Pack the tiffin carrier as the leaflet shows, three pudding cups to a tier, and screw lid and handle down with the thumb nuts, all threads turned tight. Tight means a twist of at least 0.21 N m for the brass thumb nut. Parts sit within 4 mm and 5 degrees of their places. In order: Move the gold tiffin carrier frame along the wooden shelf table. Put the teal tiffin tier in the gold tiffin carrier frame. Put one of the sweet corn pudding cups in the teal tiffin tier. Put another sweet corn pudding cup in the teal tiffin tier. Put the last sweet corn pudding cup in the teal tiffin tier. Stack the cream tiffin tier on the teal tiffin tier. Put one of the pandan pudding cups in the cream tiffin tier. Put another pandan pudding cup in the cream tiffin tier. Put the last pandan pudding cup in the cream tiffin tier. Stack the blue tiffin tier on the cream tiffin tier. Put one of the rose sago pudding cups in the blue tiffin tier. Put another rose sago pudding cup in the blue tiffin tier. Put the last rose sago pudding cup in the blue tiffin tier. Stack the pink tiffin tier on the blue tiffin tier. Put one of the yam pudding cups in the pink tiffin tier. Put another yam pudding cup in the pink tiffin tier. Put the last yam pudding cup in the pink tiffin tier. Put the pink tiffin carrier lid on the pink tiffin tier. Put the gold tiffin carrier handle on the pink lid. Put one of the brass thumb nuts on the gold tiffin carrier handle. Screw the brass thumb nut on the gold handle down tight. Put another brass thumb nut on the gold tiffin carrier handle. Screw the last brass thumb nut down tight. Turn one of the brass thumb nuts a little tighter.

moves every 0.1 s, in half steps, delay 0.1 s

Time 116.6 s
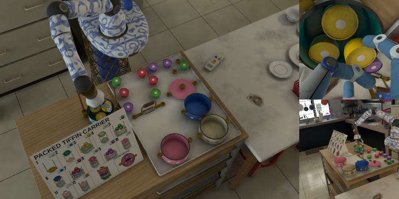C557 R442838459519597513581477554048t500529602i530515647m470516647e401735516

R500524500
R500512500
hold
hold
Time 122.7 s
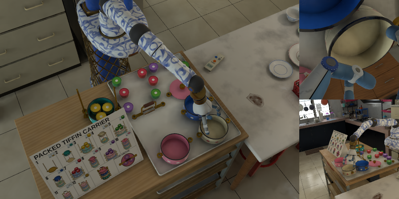C557 R569835440531593481579464451099t500529602i563536645m438536645e489754503

Ri506504499m494504499
Rt500499499i506503499m494504499
Rt500499498i505503499m495503499
Rt500498498i505503499m495503499
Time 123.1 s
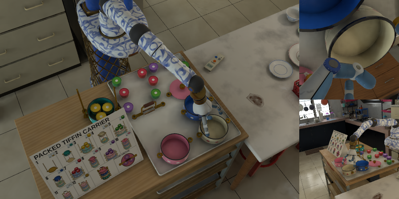C557 R569835440531593481579464451112t500528602i571541644m429541644e489754503

R500502500t500499498i505503499m495503499
R502518499t500499497i505503498m495503498
R502534499i505503498m495503498
R502540499i505503498m495503498
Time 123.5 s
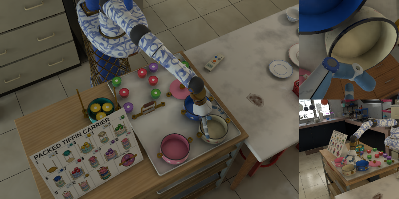C557 R569839440531593481579464450121t500527598i578545642m423545642e490757503

R500536500i505503498
R500522500500500500500m496502498
Rt500501501
Rt500501502
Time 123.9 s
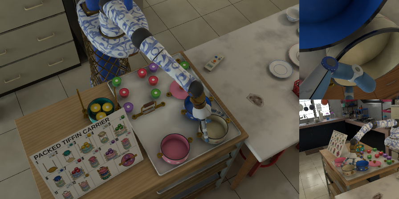C557 R569844440531593481579464450129t500527598i583548640m418548640e491761503

Rt500501504
Rt500501504i494497504m505497504
Ri491495505m511494506
hold
Ri494496502
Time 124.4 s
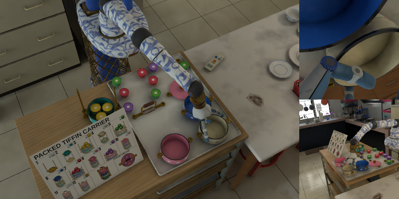C557 R569844440531593481579464451121t500529602i577545643m424544644e491760503

Ri494496502m506496502
Ri492495503m507496502
Rt500499498i488494504
Ri484494505
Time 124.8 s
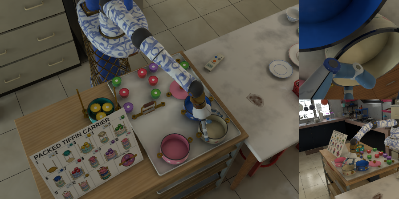C557 R569844440531593481579464451116t500528602i575541644m426541644e491760503

Rt500499498
Rt500499497i487496505m509499503
hold
hold
R500476500
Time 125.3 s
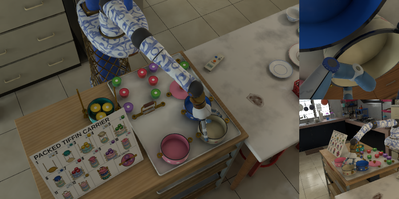C557 R569844440531593481579464450114t500527598i572540645m425540644e491760503

R496448499
R476420497499504502500
R449406496500508500500
R422410503500508500500
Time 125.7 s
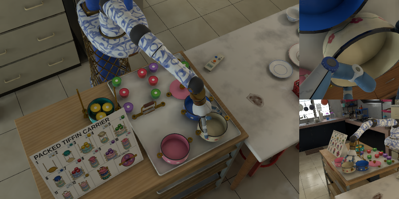C557 R566832440530593480578464449113t500527598i572538646m425540644e485747503

R403422512500508500500
R393432519502506501500e408404515
R389438522502506501500e408414523
R387442524502506501500e413422533
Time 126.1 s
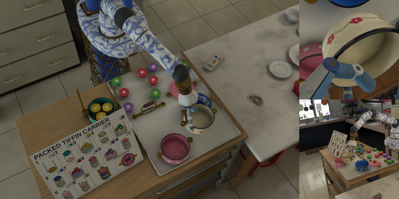C557 R545816442529593478575463445113t500527598i572538646m425540644e466725507

R388442526501506502500e417428541
R388444526501508502500e424434547
R389444524502508501500
R388444526502508501500
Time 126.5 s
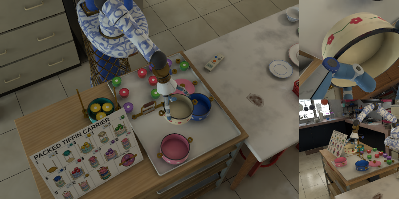C557 R520803447528593476572463441113t500527598i572538646m425540643e449710518

R388446526502508501500
R388446526502508501500
R388446526504510501500
R390448529504510501500
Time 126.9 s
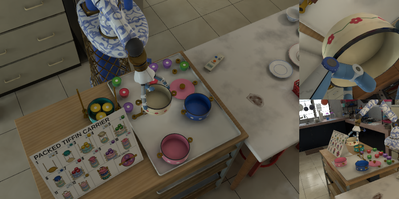C557 R496791453526593475568463436113t500527598i572538646m424540643e437700534

R388448528502510501500
R386452527502512501500
R384458527502512501500
R383466524502512501500e495484561
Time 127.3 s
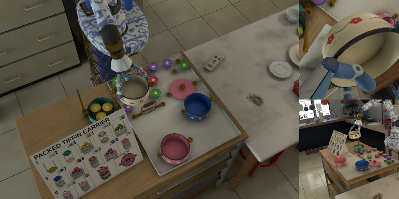C557 R471781459524593473562464430113t500527598i572538646m424540643e434693551

R380472526502512501500e498488551
R378482525500512500500
R385496523500512500500
R411532518502510501500
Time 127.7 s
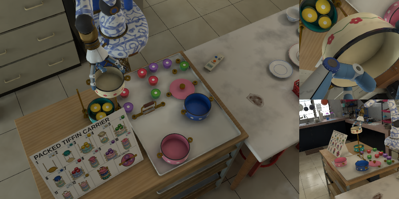C557 R445776464522593471555463425113t500527598i572538646m424540643e434691560

R443566511
R472568504499504502500
R491552502
R500528500
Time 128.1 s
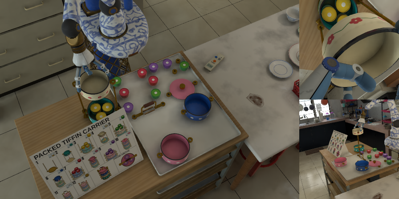C557 R434788466520593470552464423113t500527598i572538646m424540643e427693557

hold
R500498500
hold
hold
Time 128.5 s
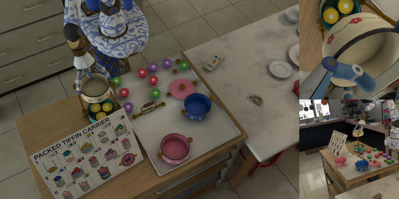C557 R434791466520593470552464423113t500527598i572538646m424540643e427693557

hold
R504504495499500496500
R505510491498502491500
R502518492498502493500
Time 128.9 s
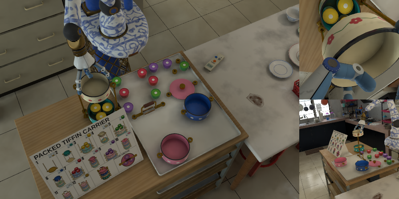C557 R435791465522593470551463423113t500527598i572538646m424540643e424694556

R502526499
R502538501
R500552500
R500570500
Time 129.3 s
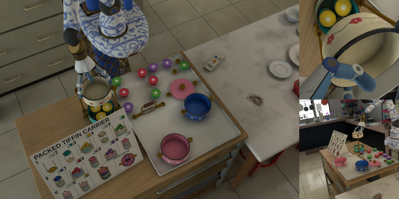C557 R435797465523592469550462422113t500527598i572538646m424540643e421696553

R500584500
R500590500
R501588502
R501570502
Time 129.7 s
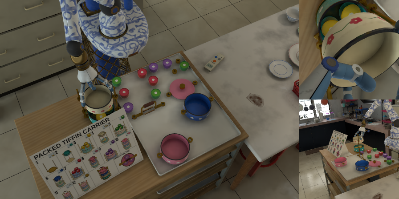C557 R436818465524592470550462422113t500527598i571538646m424540643e413704541

R499550502
R499532502
R502522501
R500510500
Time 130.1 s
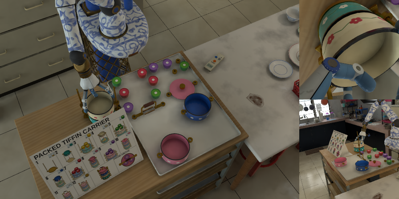C557 R436828465524592469550462423113t500527598i571538646m424540643e411708536

hold
hold
hold
Ri513508493m488507493
Ri515509491m485509490
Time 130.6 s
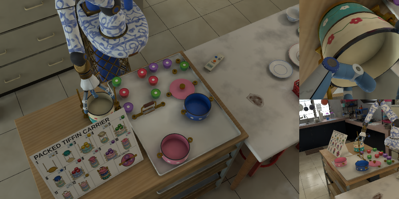C557 R436829465523592469550461422115t500527598i573539646m423541643e411708536

Rt500500501i515509491m485509490
Ri509506493m494504495
Rt500500501i501502499m503500502
Rt500501502i497501502m506499505
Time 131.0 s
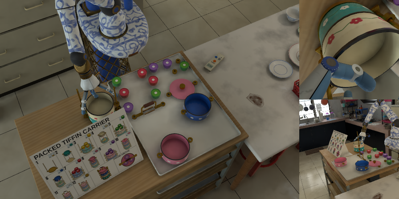C557 R436829465523592469550461422136t500527599i587548637m410549634e411708536

Rt500501504m506499505
Rt500501503
hold
hold
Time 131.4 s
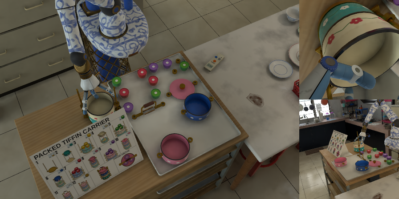C557 R436829465523592469550461422132t500529602i584548639m416548639e411708536

R500478500
R506456502500504500500t500500501
R532448513502516501500t500500502
R562452524503530503500t500500504
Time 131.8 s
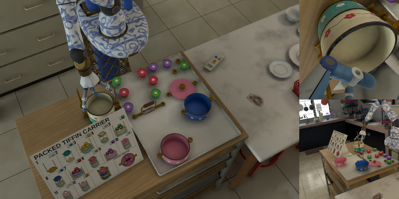C557 R438821466522592468546462420131t500529603i583548639m417548640e417703540

R585474531505540504500t500500504
R594496534505546504500t500500504e613470506
R592506533506546502500e607482504
R591510532504544501500e603490505
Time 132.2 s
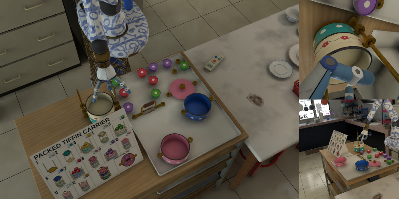C557 R457819473509594467518466408131t500529608i583548639m417548640e441695543

R594510534504546501500e596496505
R600512535506548500500
R608516537506552500500
R612518539506554500500
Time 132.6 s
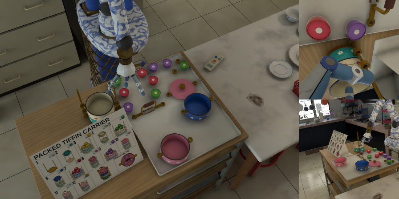C557 R478822481497595470484470406131t500528608i583548639m417548640e462695543

R613520541506554500500
R613522541507554498500
R609526540507552496500
R600538537507548496500
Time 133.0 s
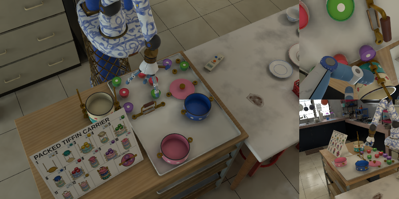C557 R502827490487597479447475419131t500529608i583548639m417548640e480701543

R581548530505540497500
R547550518503522497500
R517542507
R502522501
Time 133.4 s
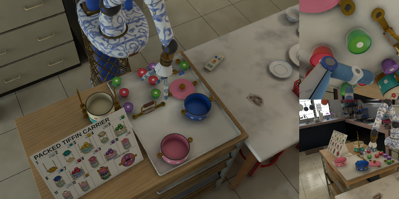C557 R513838494484597484433477430131t500529608i583548639m417548640e492709540

hold
hold
hold
Ri488493507m512493507
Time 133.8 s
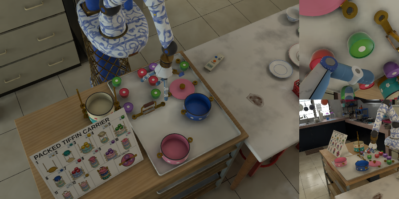C557 R513838494485597484433478429131t500529608i583548639m417548640e492710539

R500500500500502500500i487493507m511493506
Ri484491508m516491508
Ri484491507m516491507
Ri484491506m516491506
